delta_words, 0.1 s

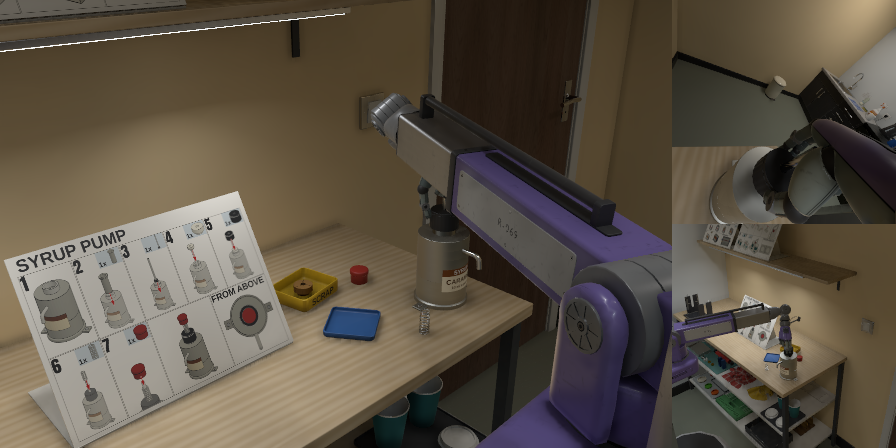R 210 503 1235, -1 100 1, 100 1 4, 50, tips 15 15 122, 24 80 123, 6 80 123, -8 28 64, -17 31 57. Base. Camera 697, -1 39 92, 100 1 0

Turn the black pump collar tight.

R right 1 down 2 away 2 cw 23 close 15t503537487i498481498m499480494r500500498l500500500 B500500500
